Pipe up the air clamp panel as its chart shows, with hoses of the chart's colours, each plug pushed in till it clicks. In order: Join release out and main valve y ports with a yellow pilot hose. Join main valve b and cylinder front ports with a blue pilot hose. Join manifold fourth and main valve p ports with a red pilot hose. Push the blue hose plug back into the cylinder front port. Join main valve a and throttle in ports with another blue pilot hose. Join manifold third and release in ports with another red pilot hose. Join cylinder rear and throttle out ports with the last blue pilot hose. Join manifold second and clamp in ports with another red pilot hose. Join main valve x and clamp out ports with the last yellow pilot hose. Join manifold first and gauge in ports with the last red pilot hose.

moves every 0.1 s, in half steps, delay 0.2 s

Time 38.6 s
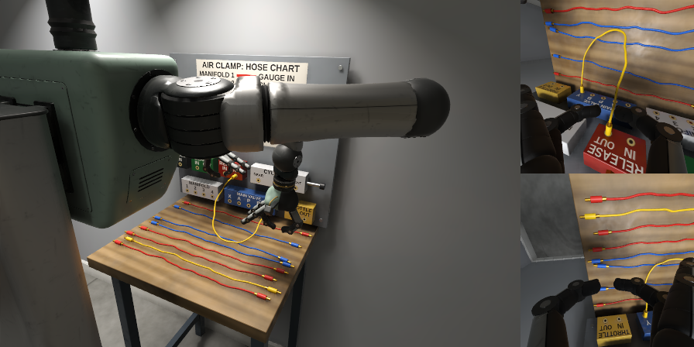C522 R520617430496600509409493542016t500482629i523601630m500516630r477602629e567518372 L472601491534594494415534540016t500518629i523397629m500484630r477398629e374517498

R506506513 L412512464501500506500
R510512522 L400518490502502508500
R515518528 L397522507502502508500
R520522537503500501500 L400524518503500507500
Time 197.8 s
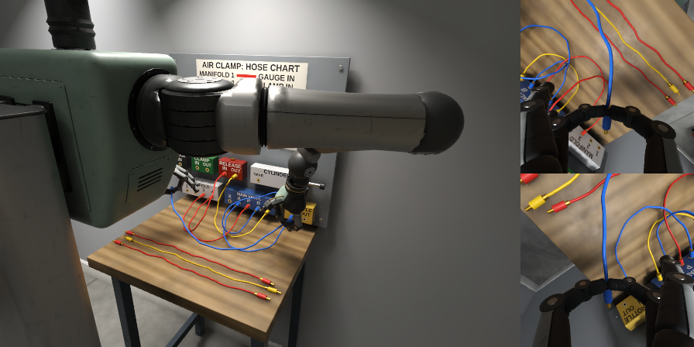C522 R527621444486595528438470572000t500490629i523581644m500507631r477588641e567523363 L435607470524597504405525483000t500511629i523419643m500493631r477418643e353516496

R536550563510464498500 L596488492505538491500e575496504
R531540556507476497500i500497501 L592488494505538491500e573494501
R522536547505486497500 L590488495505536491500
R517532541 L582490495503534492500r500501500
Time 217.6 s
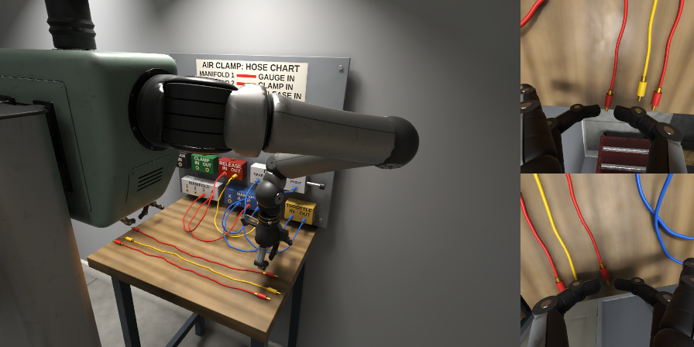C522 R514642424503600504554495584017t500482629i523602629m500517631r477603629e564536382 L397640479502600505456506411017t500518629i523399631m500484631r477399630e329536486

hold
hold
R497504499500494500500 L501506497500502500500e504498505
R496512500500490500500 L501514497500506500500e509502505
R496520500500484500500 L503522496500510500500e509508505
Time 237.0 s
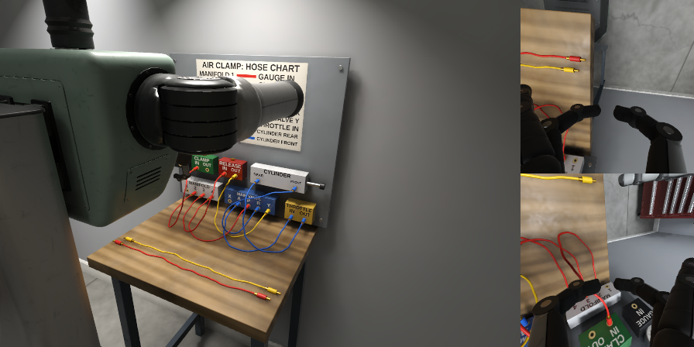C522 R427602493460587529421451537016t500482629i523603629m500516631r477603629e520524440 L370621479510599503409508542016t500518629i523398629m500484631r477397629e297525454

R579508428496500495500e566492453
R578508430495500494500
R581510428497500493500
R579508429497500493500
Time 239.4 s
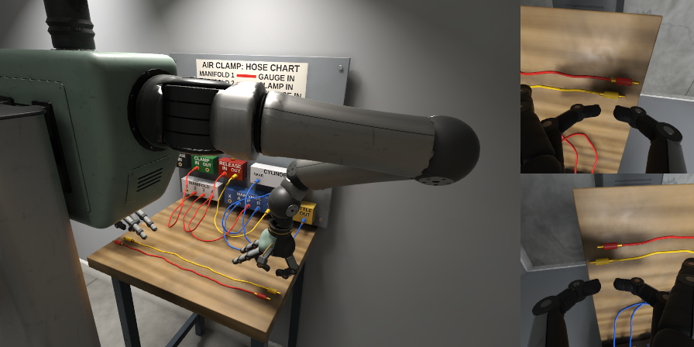C522 R516637406494599512410489542016t500482629i523603629m500516631r477603629e566530350 L395641462512599504410510542016t500518629i523398629m500484631r477397629e321535480

R497522499 L499508498
hold
hold
hold
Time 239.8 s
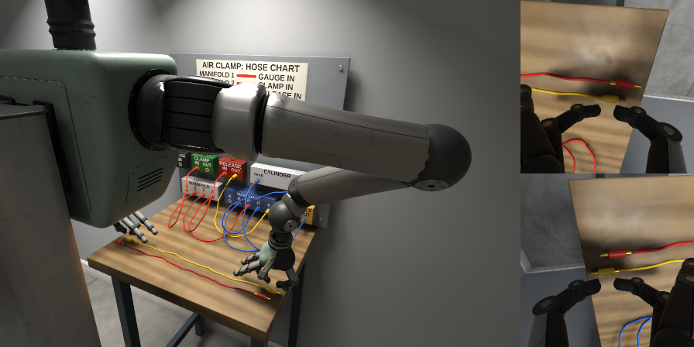C522 R516645406494599512410490542016t500482629i523603629m500516631r477603629e566533352 L395644463512599504410510542016t500518629i523398629m500484631r477397629e321537480

hold
hold
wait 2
R498500501
hold
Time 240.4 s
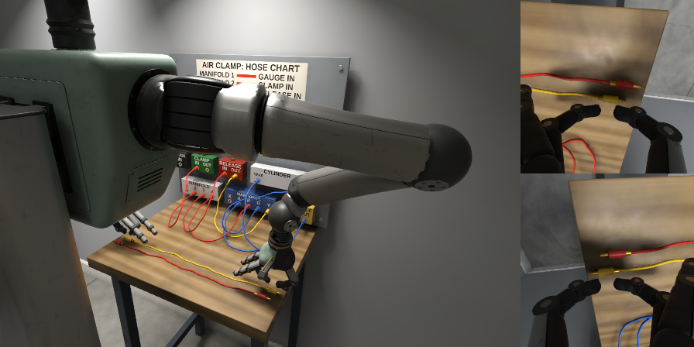C522 R516645406494599512410490542016t500482629i523603629m500516631r477603629e566533352 L395644463513599504410510542016t500518629i523398629m500484631r477397629e321537480

hold
hold
R491508491 L496510491501500497500
R486518484 L493520486
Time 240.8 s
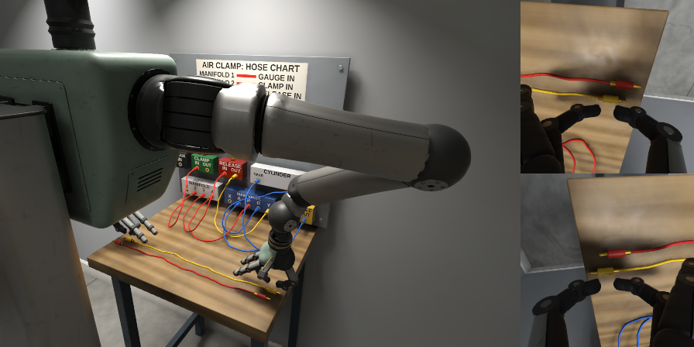C522 R516645406494599512410490542016t500482629i523603629m500516631r477603629e566533352 L395644463513599504410510542016t500518629i523398629m500484631r477397629e321537480

R487524486 L491526486
R491524491 L494526492
R497524495 L497524495
R499522498 L499520498
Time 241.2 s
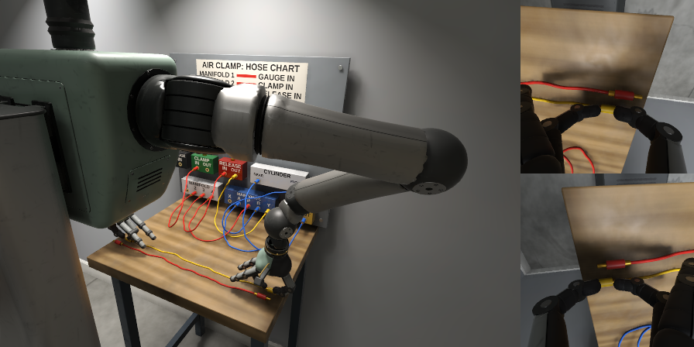C522 R514649404494599512410490542016t500482629i523603629m500516631r477603629e566535353 L393648461513599504410510542016t500518629i523398629m500484631r477397629e320539479

R502512508 L504512509
R508504516 L508504516
R511502524 L511500524e514496511
R513500527 L510500526e515492513
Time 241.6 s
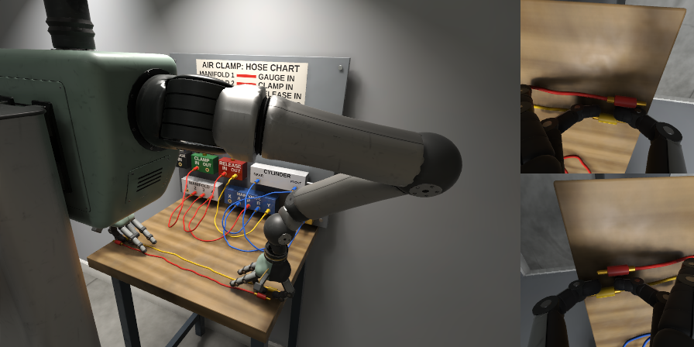C522 R514653404495599512410490542015t500483628i523603629m500516631r477603629e566537355 L394652461514599504410511542015t500517628i523398629m500484631r477397629e321541479

R512500525t500498502 L510500526t500501502
R510498522 L510498522500498500500
R507486510 L506484513t500502502
R502470504500504500500t500498502 L502470504500498500500t500502502
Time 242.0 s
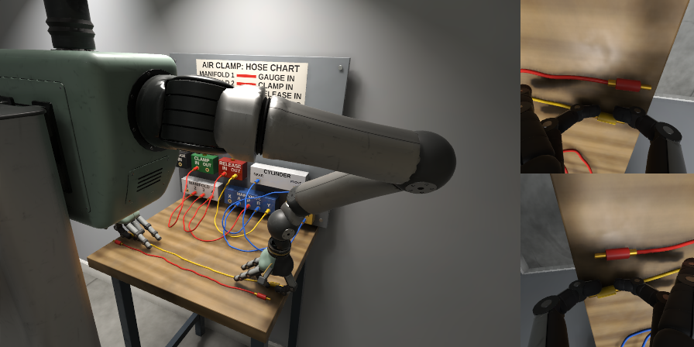C522 R517653410494599512410490542015t500483628i523603629m500516631r477603629e566537358 L396652467514599504410511542015t500517628i523398629m500484631r477397629e324540481

R496458502500518500500t500499500 L503460496499484498500t500501500
R495454503498534501500 L505456496497466499500
R493458503497552504500t500500499 L507458497496450502500t500500499
R494464505497566504500 L510462498496436502500
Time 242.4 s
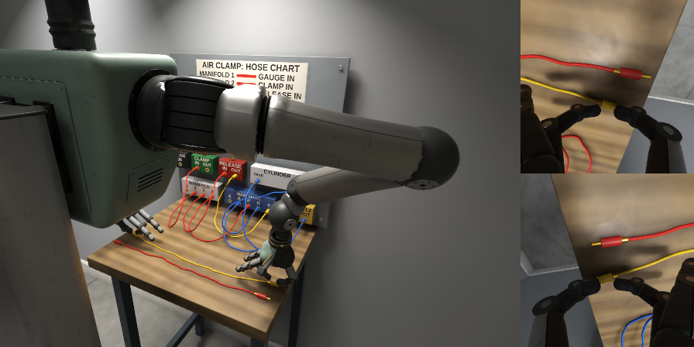C522 R517647411495599513414490550017t500482629i523603629m500516631r477603629e566535358 L397646468514599504407511534017t500518630i523398629m500484631r477397629e323537481

R495478503495570503500 L508476498496432502500e526494519
R496488502495572503500 L504488498495430503500e531496519
R498496501495570504500 L500496500495430503500e526500517
R498498501497570504500 L500498500496430502500
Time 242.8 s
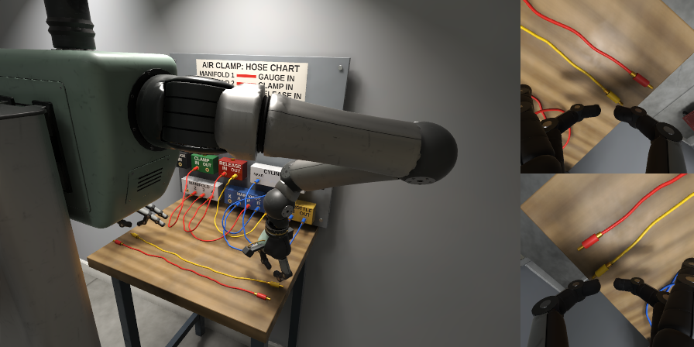C522 R516640412499599511447490584016t500482629i523603629m500516631r477603629e566534360 L399639468510599507401511488016t500518629i523398629m500484631r477397629e327536484

R499500498496570502500 L499500498496430500500
R499500498495572503500 L499502498496430500500
R500504500495570504500 L500504500496432502500
R501506502497564504500e499502521 L501506502496438502500e523502511
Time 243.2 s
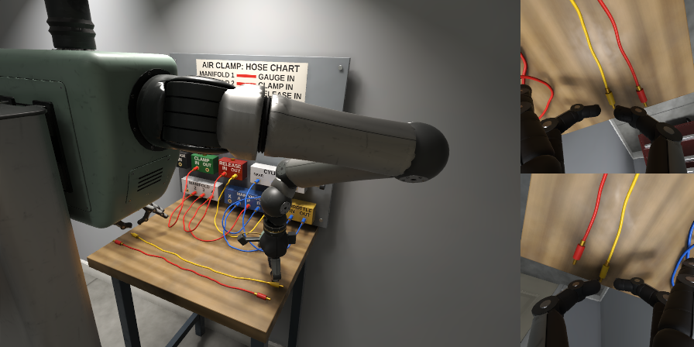C522 R516640412502600508497492600016t500482629i523603629m500516631r477603629e566535364 L399639468506600507421509439016t500518629i523398629m500484631r477397629e331536487

R501506502499550503500 L503506501498450501500
R501506502498534501500 L501506502498468501500
R498504501498518501500 L500504500498484501500
R497500499
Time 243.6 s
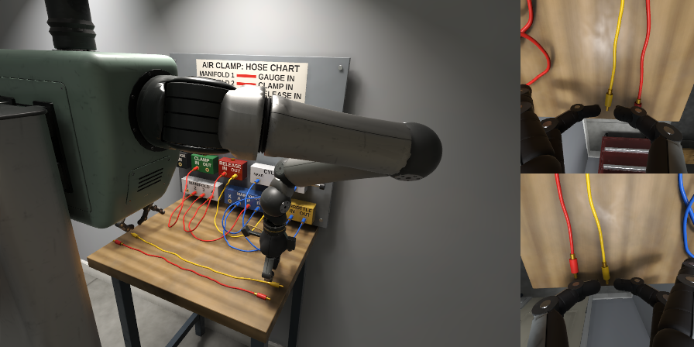C522 R516641413502600505539494592016t500482629i523603629m500516631r477603629e566536368 L400640468502600506452506413016t500518629i523398629m500484631r477397629e335537488

hold
hold
hold
R496510500500496500500 L499510498499504498500
R495522503502490499500 L501520497499508498500
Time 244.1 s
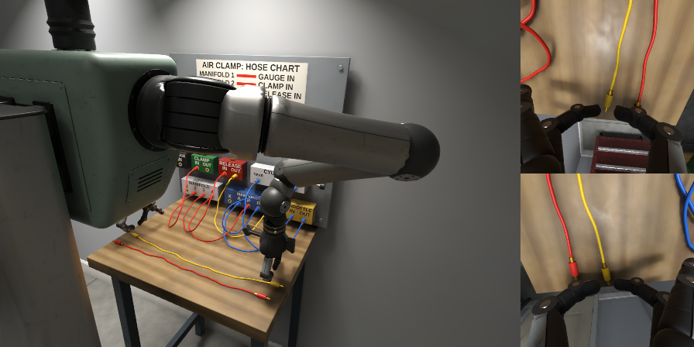C522 R516642413502600504543495590016t500482629i523603629m500516631r477603629e566536369 L400641469501600505456505410016t500518629i523398629m500484631r477397629e336538489

R493530503502486499500 L503530496502514499500
R491534504500486500500 L505536496502516499500
R492534502500490500500 L504534494499512498500
R496528500502492499500 L501528497499508498500
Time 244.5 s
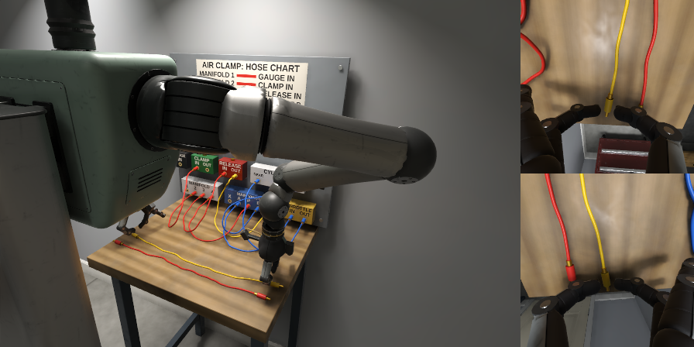C522 R515646414502600505538495592016t500482629i523603629m500516631r477603629e565539370 L400645468502600505451506413016t500518629i523398629m500484631r477397629e336540488

R497518499 L499518498
R496512497 L498514496
R496506497
hold
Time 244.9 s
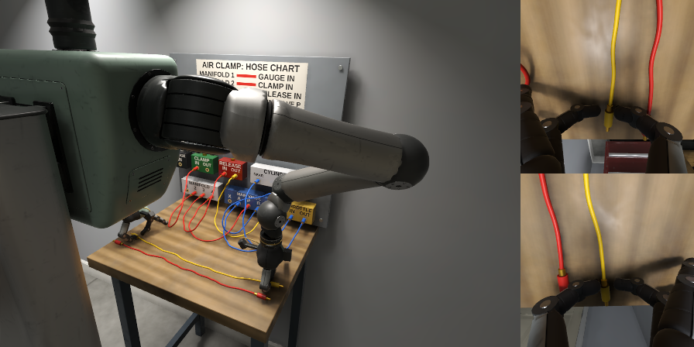C522 R515652414502600505532494595016t500482629i523603629m500516631r477603629e565542372 L401651468503600505445506417016t500518629i523398629m500484631r477397629e336544488

Rt500500501 Lt500500501
R500500500
Rt500500502
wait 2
R500502500t500502501m500496500 L500502500t500497501m500504500
R500504500t500504501m500495500 Lt500495500m500505500
Rm500495500 Lm500505500
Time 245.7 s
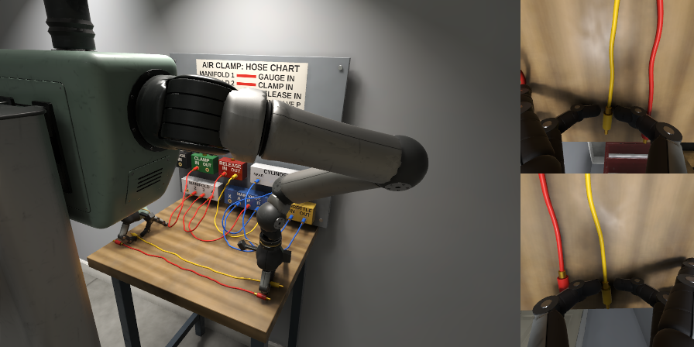C522 R514653414502600505532494595015t500483628i523603629m500516631r477603629e564542372 L401652468504600505445506417016t500518629i523398629m500484631r477397629e336544487

Rt500503501m500495500 L500502500m500505500
Rt500503501m500495500 L500502500t500499499m500506497r500501501
Rt500498501m500499500 Lt500491494i500504503m500518488r500505504
Rt500506496i500498501m500488492r500497503 Lt500483488i500506505m500527477r500506505
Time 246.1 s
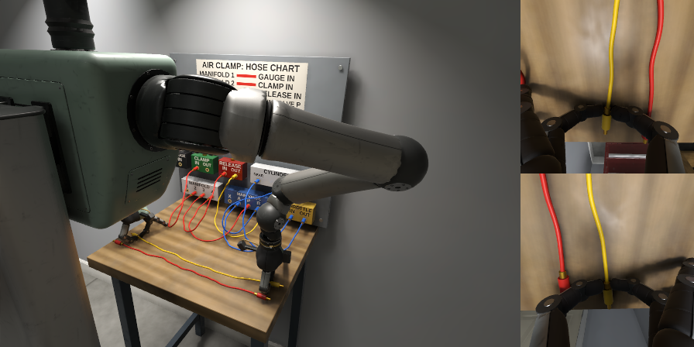C522 R514653414502600505532494595007t500486628i523603629m500511631r477603629e564543372 L401652468504600505445506417008t500514628i523398629m500488631r477397629e336544487

Rt500513491i500496504m500477482r500494505 Lt500481488i500506505m500527478r500506505
R500502500t500519486i500493506m500471474r500494505 Lt500485492i500506505m500521485r500506505
Rt500519487i500493505m500471475r500494505 Lt500487492i500507505m500520486r500506505
Ri500493505m500472476r500494505 Lt500485491i500507504m500523484r500507505
